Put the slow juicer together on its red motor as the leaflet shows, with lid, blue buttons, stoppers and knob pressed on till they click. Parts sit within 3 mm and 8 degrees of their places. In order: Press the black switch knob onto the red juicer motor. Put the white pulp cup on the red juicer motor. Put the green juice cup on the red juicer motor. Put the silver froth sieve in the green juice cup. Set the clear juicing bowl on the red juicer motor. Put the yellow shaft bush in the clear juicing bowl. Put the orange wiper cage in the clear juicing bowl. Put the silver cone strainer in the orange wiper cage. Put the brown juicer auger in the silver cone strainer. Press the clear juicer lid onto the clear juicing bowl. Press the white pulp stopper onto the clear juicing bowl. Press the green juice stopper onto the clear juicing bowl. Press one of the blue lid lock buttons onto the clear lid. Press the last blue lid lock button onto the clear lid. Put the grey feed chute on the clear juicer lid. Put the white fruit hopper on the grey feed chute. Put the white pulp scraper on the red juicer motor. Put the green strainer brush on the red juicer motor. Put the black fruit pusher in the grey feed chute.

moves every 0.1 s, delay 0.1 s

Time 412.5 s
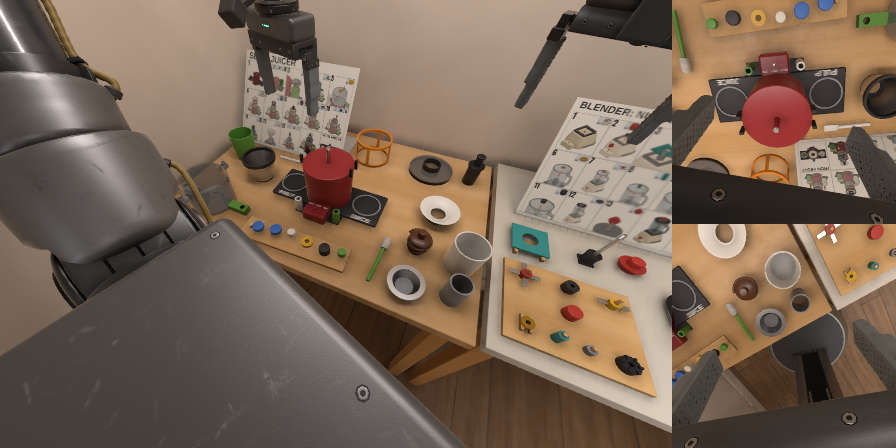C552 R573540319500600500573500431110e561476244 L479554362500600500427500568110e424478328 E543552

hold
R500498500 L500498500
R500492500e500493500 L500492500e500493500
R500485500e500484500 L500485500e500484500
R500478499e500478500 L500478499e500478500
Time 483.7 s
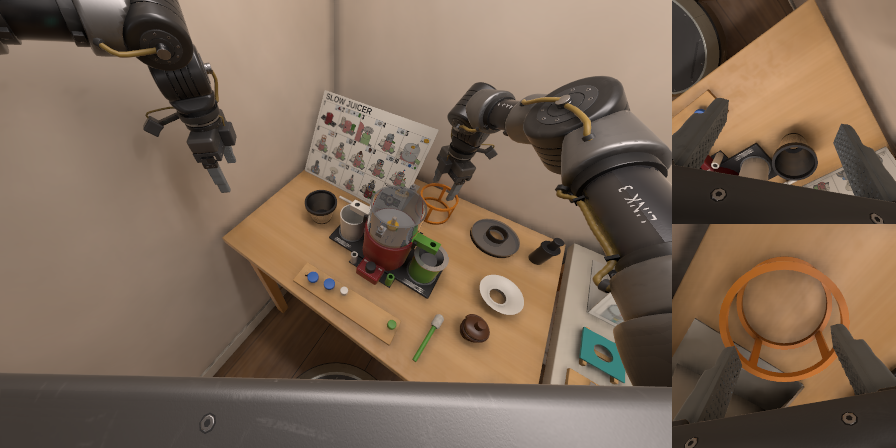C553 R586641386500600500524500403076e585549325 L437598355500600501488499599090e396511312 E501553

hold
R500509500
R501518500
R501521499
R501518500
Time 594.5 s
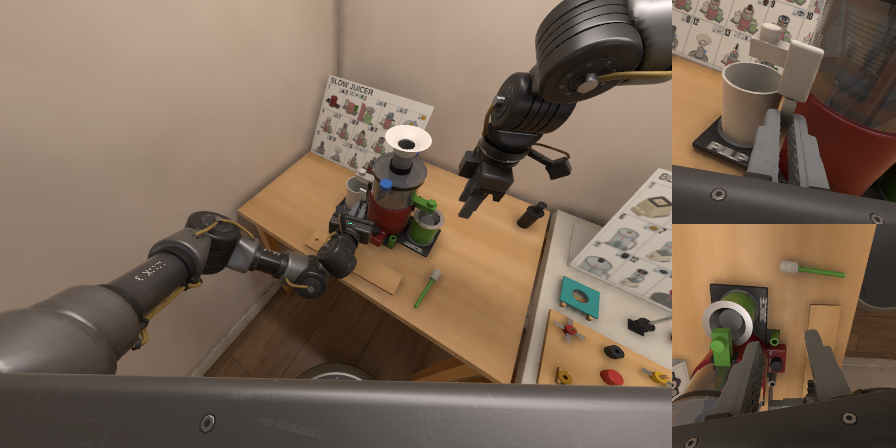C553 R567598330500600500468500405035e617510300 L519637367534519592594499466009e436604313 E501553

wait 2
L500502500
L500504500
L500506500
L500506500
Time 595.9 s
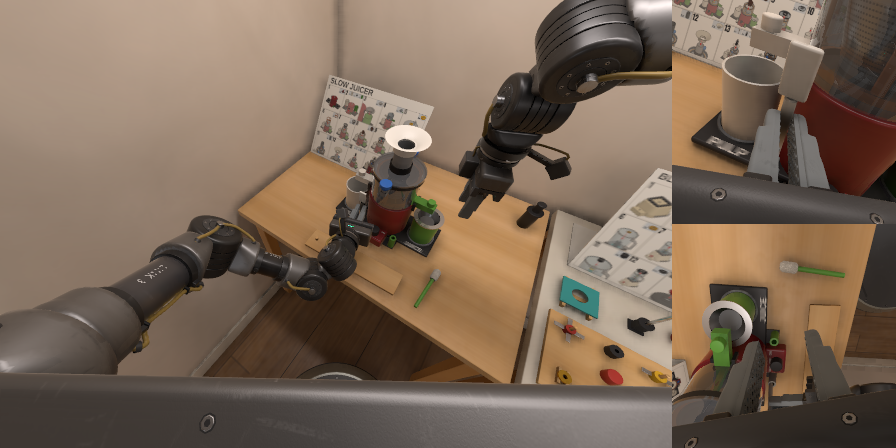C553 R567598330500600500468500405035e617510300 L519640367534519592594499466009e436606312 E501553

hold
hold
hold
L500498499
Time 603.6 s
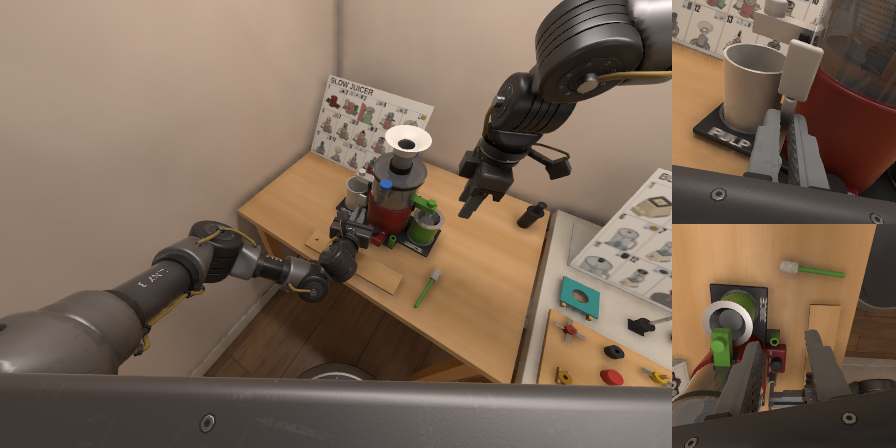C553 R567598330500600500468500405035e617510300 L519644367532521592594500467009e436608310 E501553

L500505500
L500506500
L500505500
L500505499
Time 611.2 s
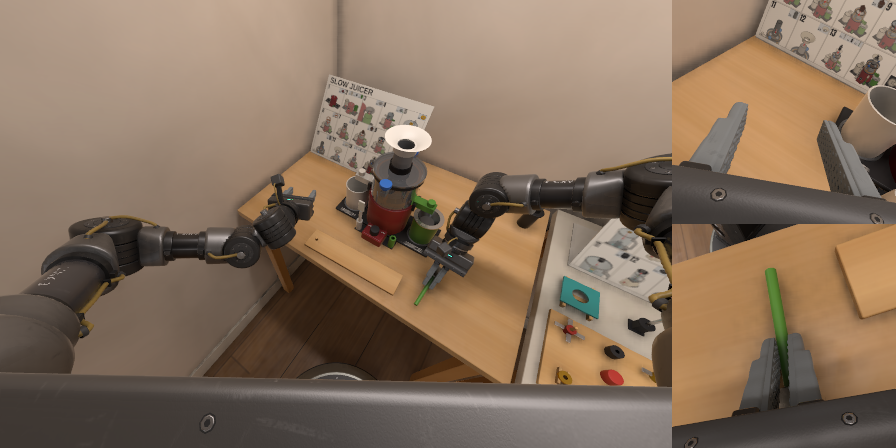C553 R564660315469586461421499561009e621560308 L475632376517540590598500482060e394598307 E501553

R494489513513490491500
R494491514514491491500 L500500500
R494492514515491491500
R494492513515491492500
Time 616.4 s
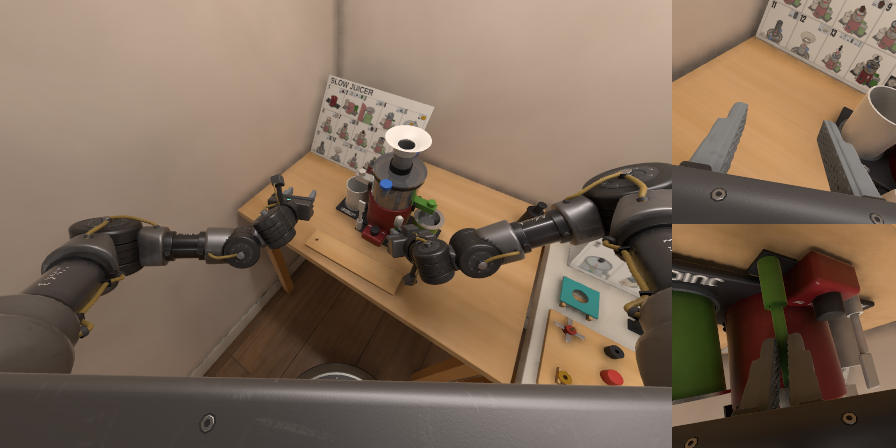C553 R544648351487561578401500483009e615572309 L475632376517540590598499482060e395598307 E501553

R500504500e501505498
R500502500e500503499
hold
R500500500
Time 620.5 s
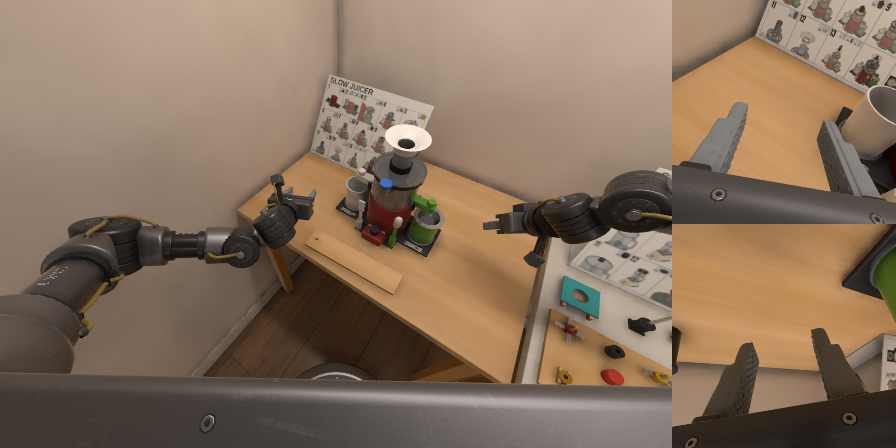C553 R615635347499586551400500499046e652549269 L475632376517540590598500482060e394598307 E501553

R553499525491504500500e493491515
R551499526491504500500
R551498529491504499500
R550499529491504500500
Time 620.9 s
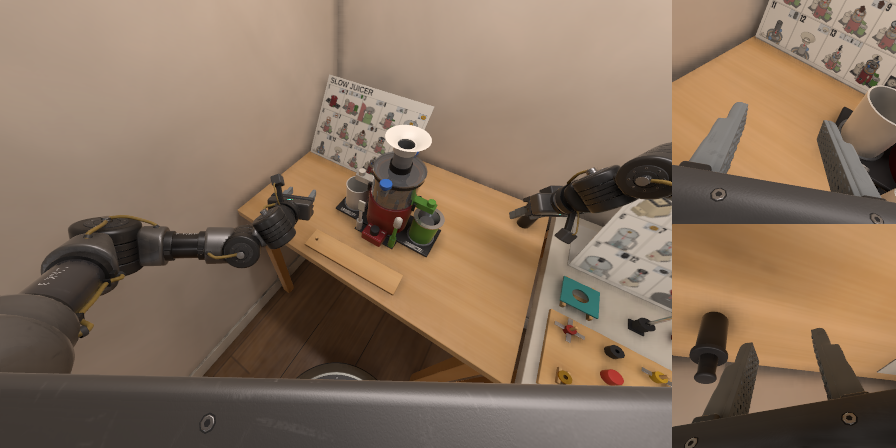C553 R637635357501592539400499504046e648546277 L475632376517540590598500482060e394598307 E501553

R547498528492504500500
R541499524493503500500
R532499519494502499500
R523499514496502499500
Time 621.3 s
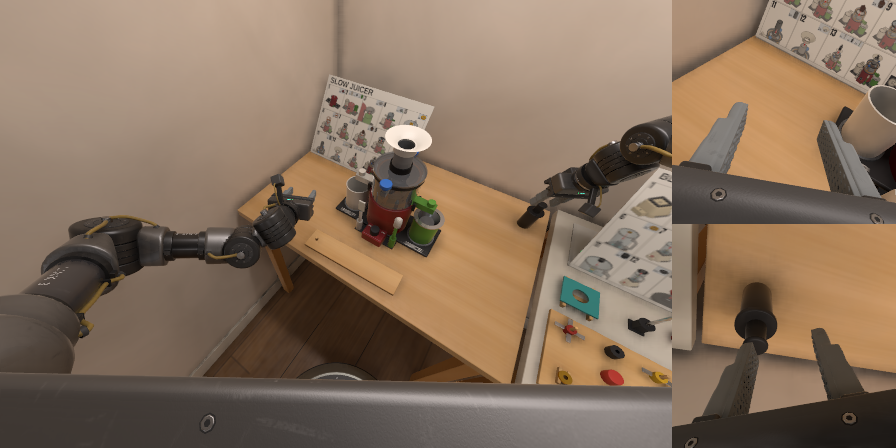C553 R655635368501596529400499508046e638547293 L475632376517540590598500482060e394598307 E501553

R513499508498501499500
hold
hold
hold
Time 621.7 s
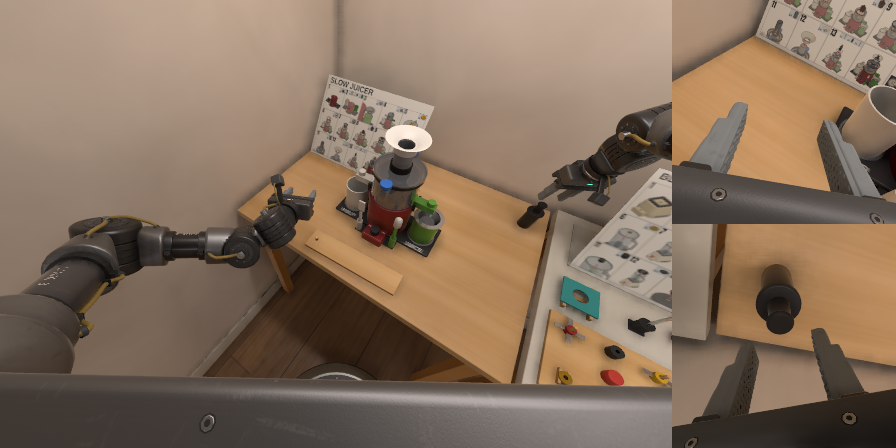C553 R660634371502597526400499509046e634549297 L475632376517540590598499482060e395598307 E501553

hold
R500512501
R501523502
R501526502
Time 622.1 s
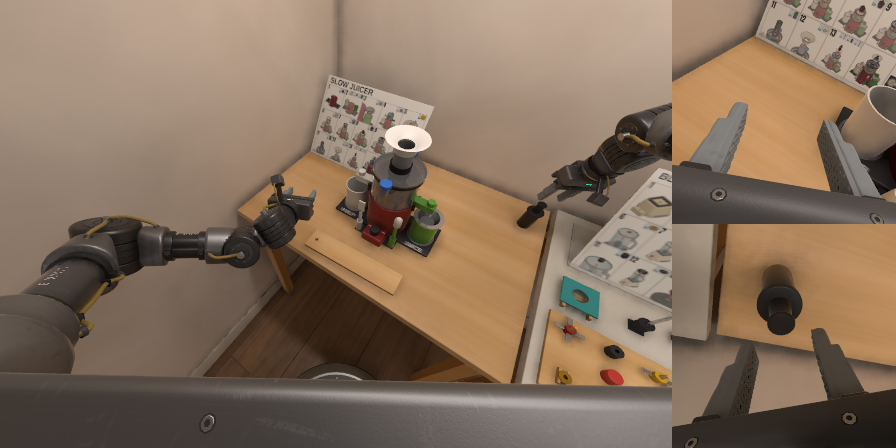C553 R660637371502597526400500510046e633552299 L475632376517540590598499482060e395598307 E501553

R500520501500500500470
R500512500
R499505500
R500501500
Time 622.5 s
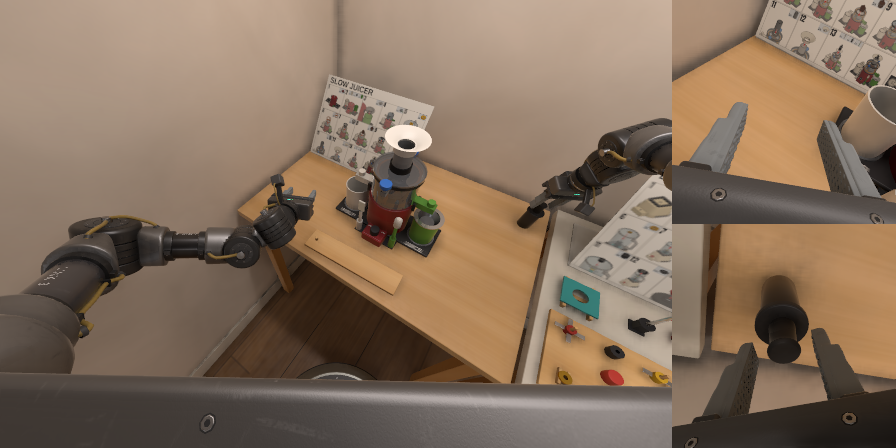C553 R660645371502597526400500510033e631556300 L475632376517540590598500482060e394598307 E501553

R500500500
hold
hold
R498481500
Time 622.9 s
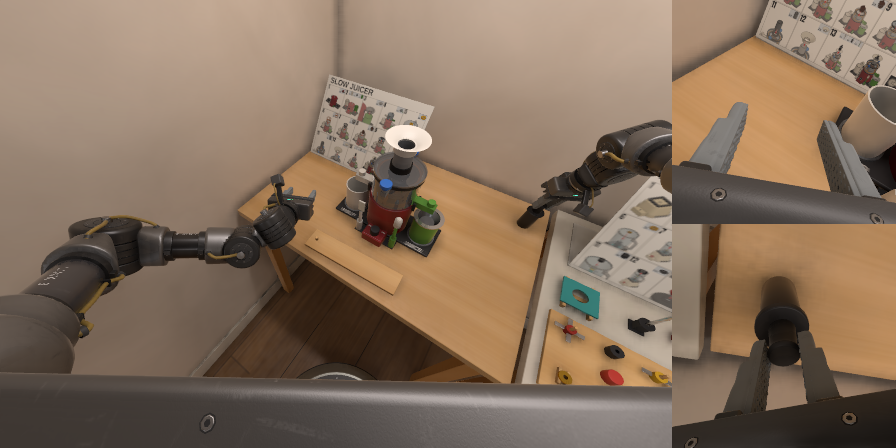C553 R660645371502597526400500510025e631556300 L475632376517540590598499482060e395598307 E501553

R493462500
R482450501
R471452500
R463454501
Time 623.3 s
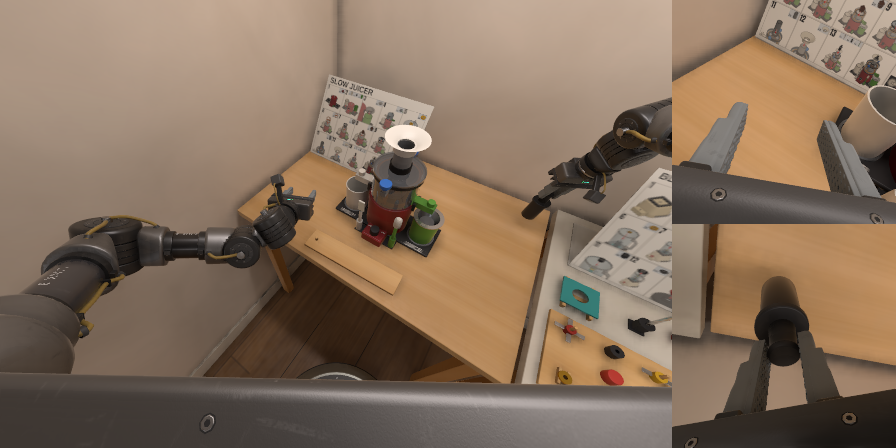C553 R653628372503596526400500510025e635544296 L475632376517540590598500482060e394598307 E501553

R458458502
R456461502
R454461502
R454462501
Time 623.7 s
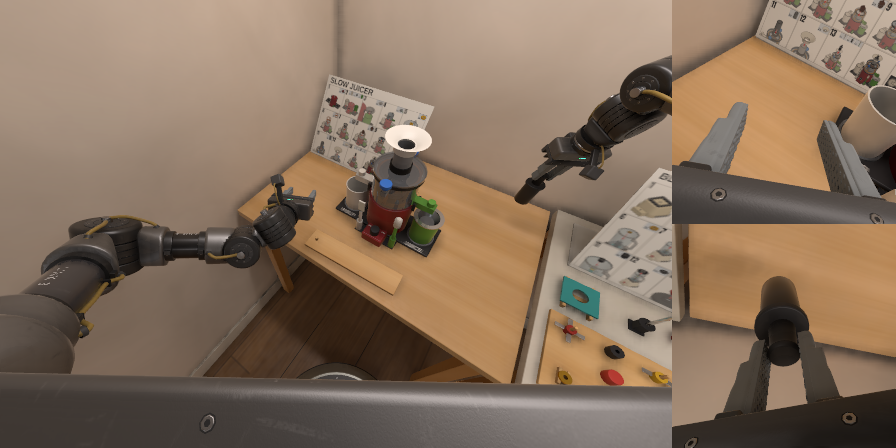C553 R636612373503596526400500510025e635534294 L475632376517540590598500482060e394598307 E501553

R453462501
R453463502
R453463503e481471508
R454462502500500500500e478467508
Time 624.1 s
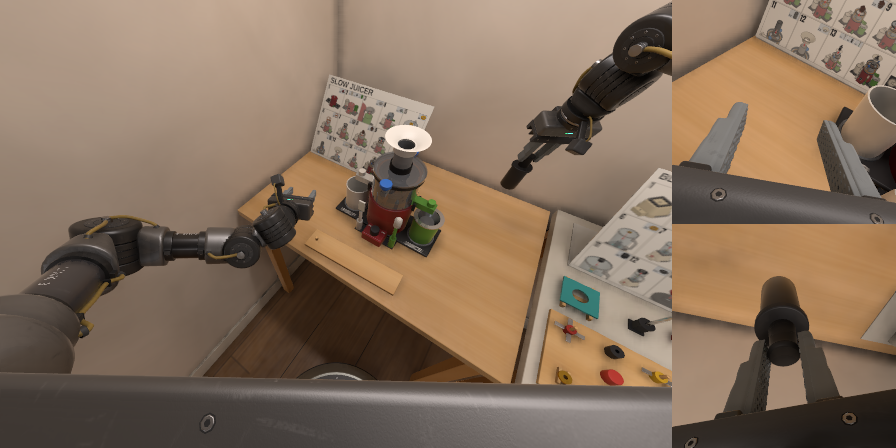C553 R617596373502596526400500510025e629524296 L475632376517540590598500482060e394598307 E501553

R454461502e475465507
R455461501e473468507
R455461502e469466507
R455461502e467466506
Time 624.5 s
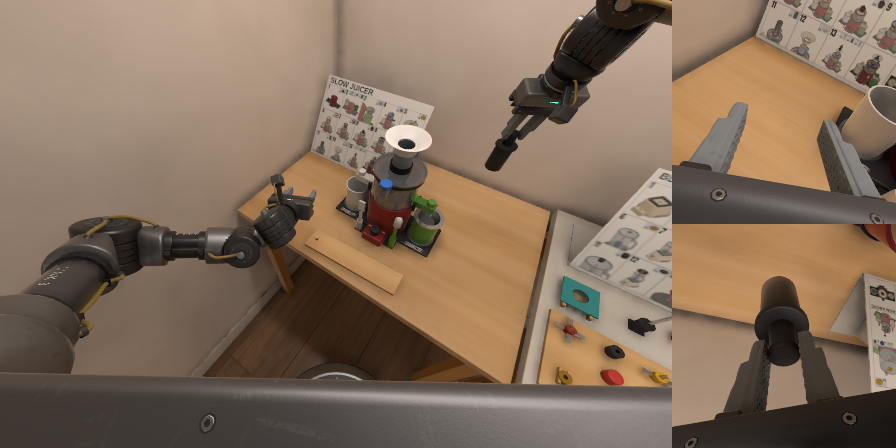C553 R599580374503596526400500510025e619510299 L475632376517540590598500482060e394598307 E501553

R456463502e466470506
R454465501e462470504
R452467501e461473504
R449471501e460478506
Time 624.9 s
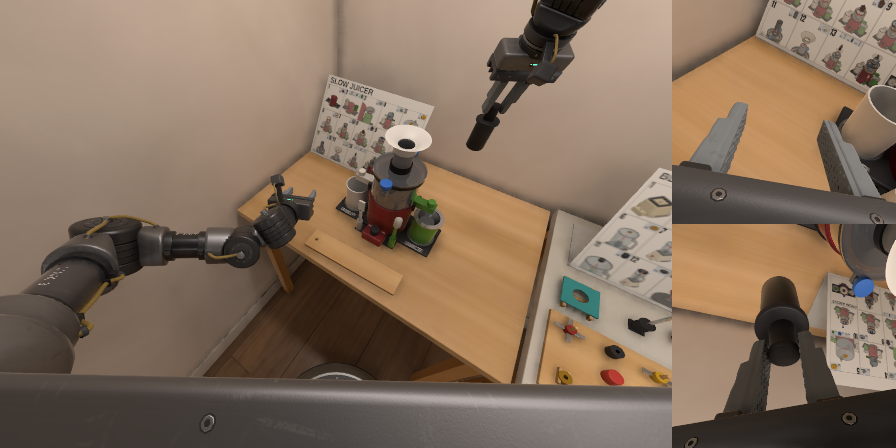C553 R580566375503596526400500510025e604498301 L475632376517540590598499482060e394598307 E501553

R446476502500500500500e456479505
R445484502e455483505
R444491501
R449501501
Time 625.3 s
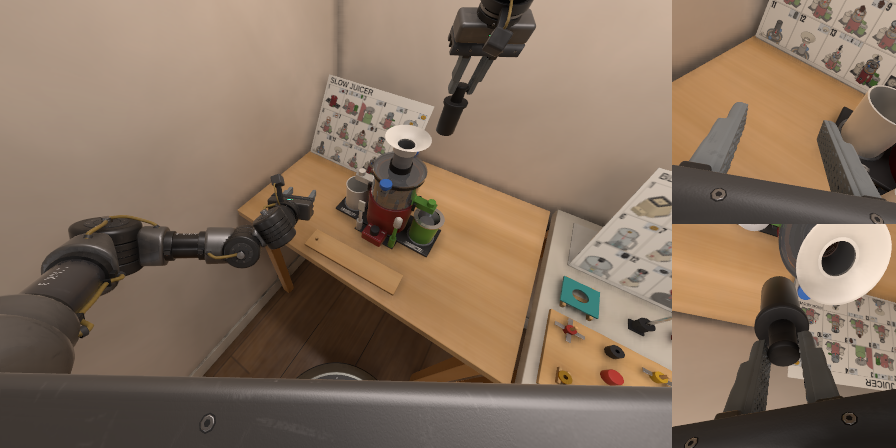C553 R557559376503596526400500510025e586491303 L475632376517540590598499482060e395598307 E501553

R457510501
R471516500
R484517500
R494510500
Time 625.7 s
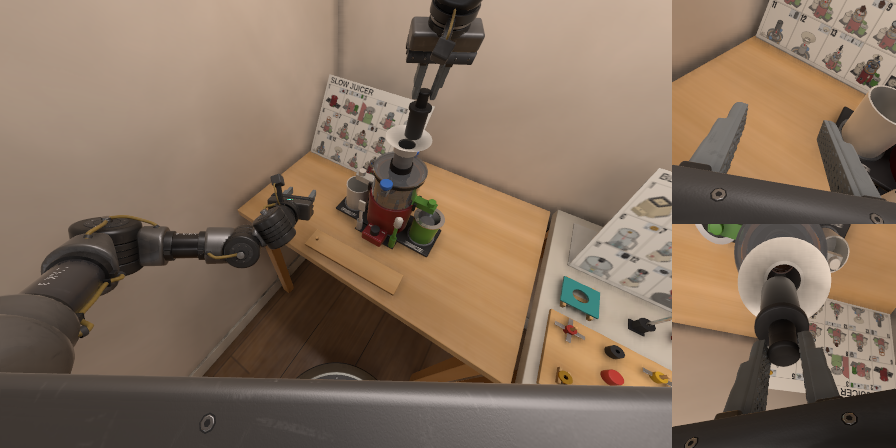C553 R544564376503596526401500510025e579494307 L475632376517540590598499482060e395598307 E501553

hold
R500500499
hold
hold
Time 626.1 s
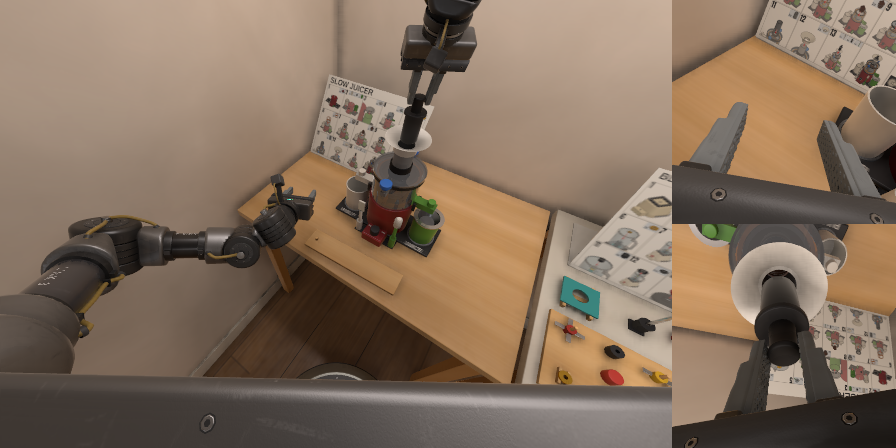C553 R544565376503596526400500510025e578495308 L475632376517540590598499482060e395598307 E501553

R500503500
R500507500
R500510500
R500511500
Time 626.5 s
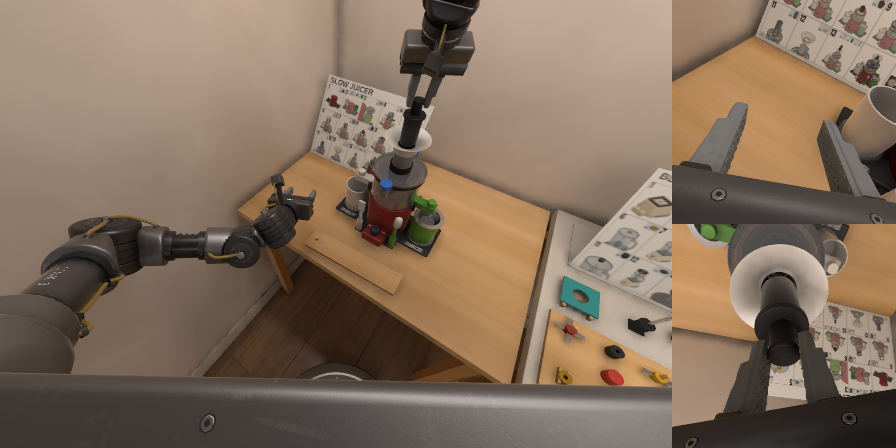C553 R544567376503596526400500510025e579496308 L475632376517540590598499482060e395598307 E501553

R500514500
R500517500
R500518500
R499519499
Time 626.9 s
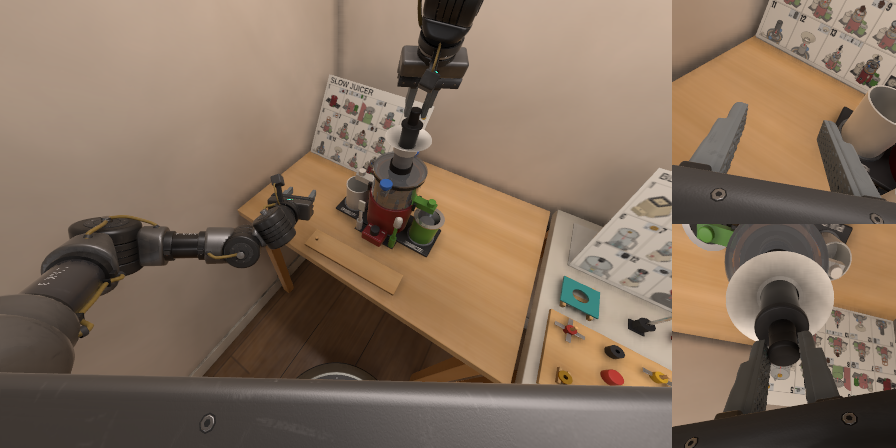C553 R544574376503596526400500510025e581499310 L475632376517540590598499482060e395598307 E501553

R500519499
R500519500
R500518500
R500515500
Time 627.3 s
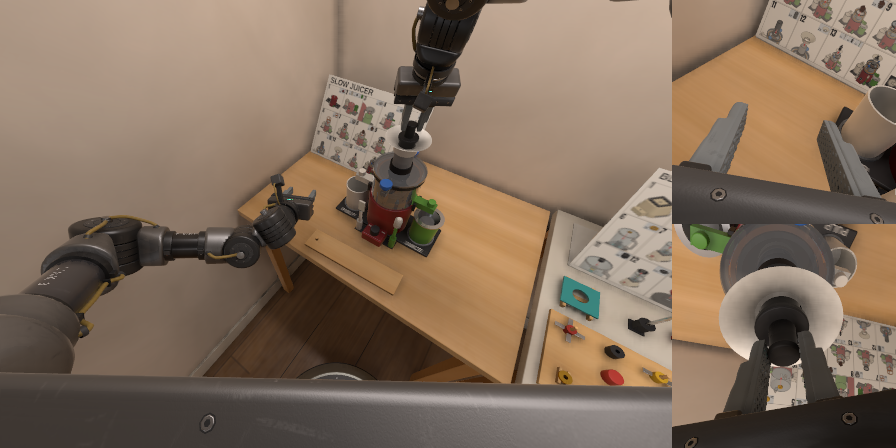C553 R543582376503596526400500510025e582503313 L475632376517540590598499482060e395598307 E501553

R500509499
hold
hold
R500500500
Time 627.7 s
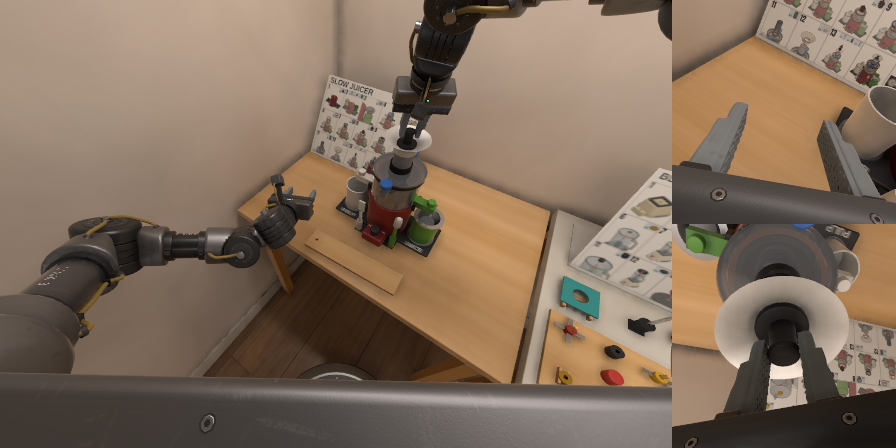C553 R543584376503596526400500510025e583505313 L475632376517540590598499482060e395598307 E501553

hold
R500500500500500500514
hold
hold
hold
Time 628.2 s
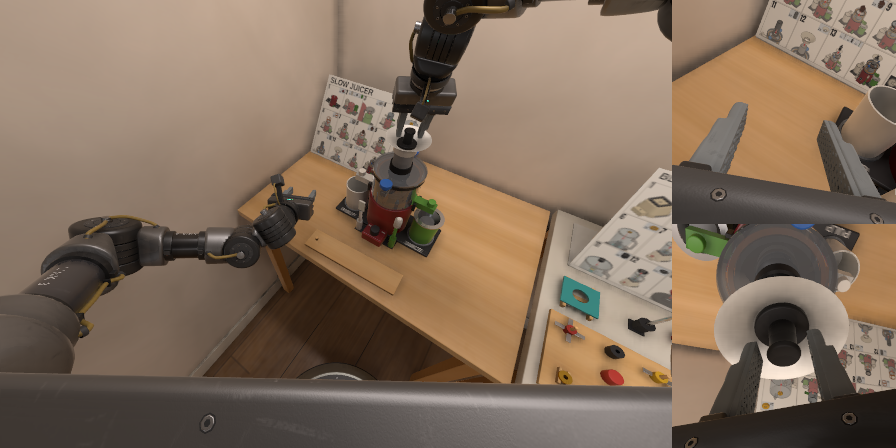C553 R543584376503596526400500510039e583505313 L475632376517540590598499482060e395598307 E501553

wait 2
R500484500
R500468500500500500521
R500455500e491475486
R500454499
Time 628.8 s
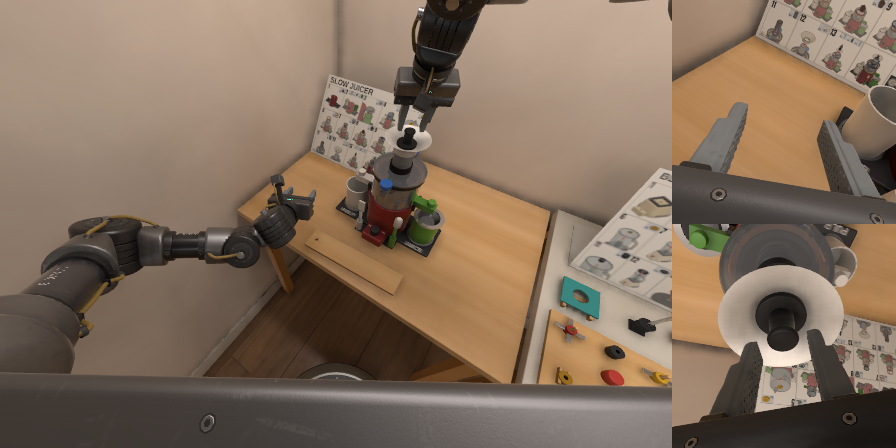C553 R543576376503596526400500510044e581499310 L475632376517540590598499482060e394598307 E501553

R500457499
R500465500
R501475500
R500483500
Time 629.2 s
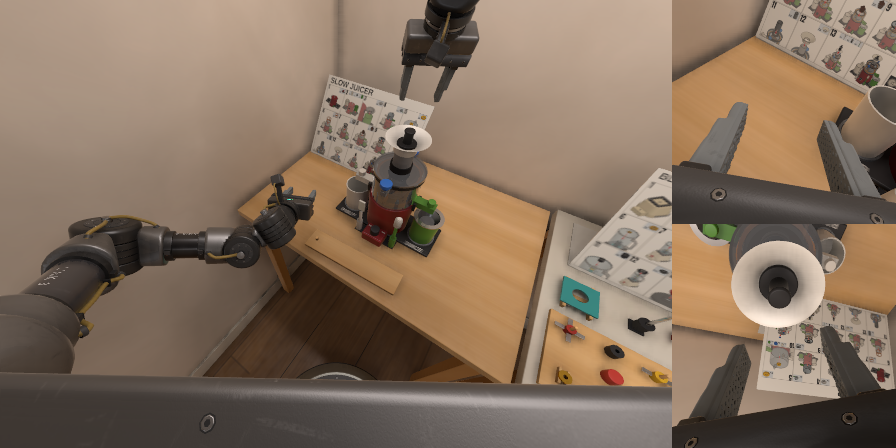C553 R544560376503596526400500510060e577492306 L475632376517540590598499482060e395598307 E501553

R500491500
hold
R500500500
hold
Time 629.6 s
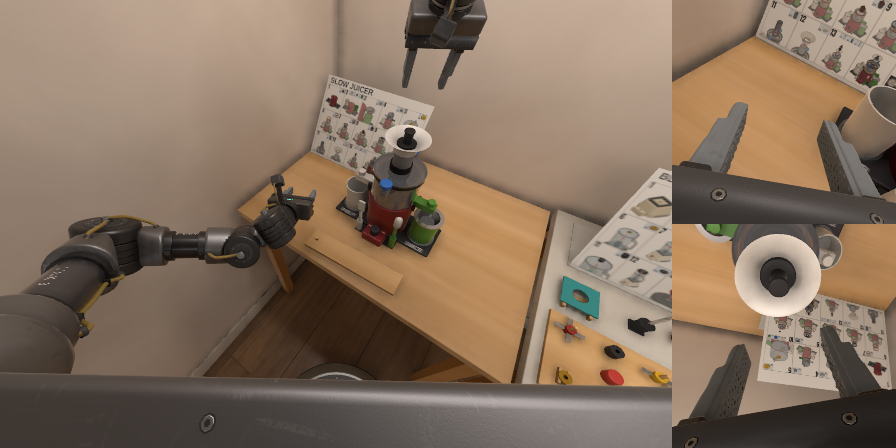C553 R544557376503596526400500510060e576491305 L475632376517540590598499482060e395598307 E501553

hold
hold
hold
hold
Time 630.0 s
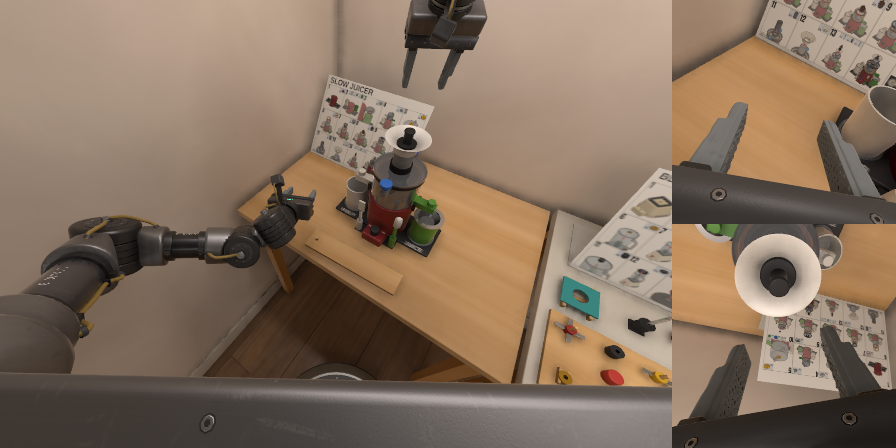C553 R544557376503596526400500510060e575491305 L475632376517540590598499482060e395598307 E501553

hold
hold
hold
hold
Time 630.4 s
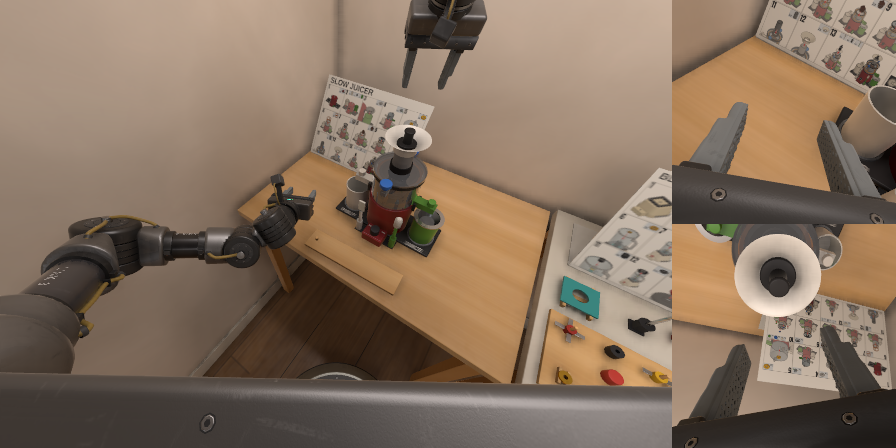C553 R543557376503596526400500510060e575491305 L475632376517540590598499482060e395598307 E501553

done
